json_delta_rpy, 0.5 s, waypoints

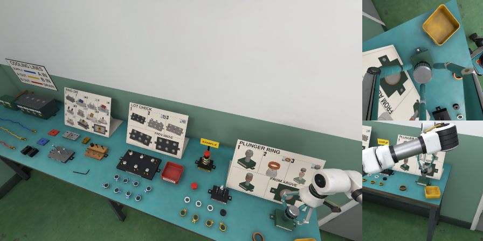R 477 -504 136, 1 0 -100, -36 93 0, 61, tips 0 -37 199, 32 19 200, -32 19 199. Base. Camera 139 -6 1012, 72 5 -69, 6 -100 -1

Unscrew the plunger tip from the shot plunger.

{"arm": {"position": {"x": 0.1, "y": 0.1, "z": 0.1}, "rotation": {"roll": 0.0, "pitch": 0.1, "yaw": -59.3}, "grip": 0.26, "thumb": {"thumb_x": 0.0, "thumb_y": 9.7, "thumb_z": 0.6}, "index": {"index_x": -8.6, "index_y": -5.2, "index_z": 0.0}, "middle": {"middle_x": 8.1, "middle_y": -5.0, "middle_z": 0.6}}}
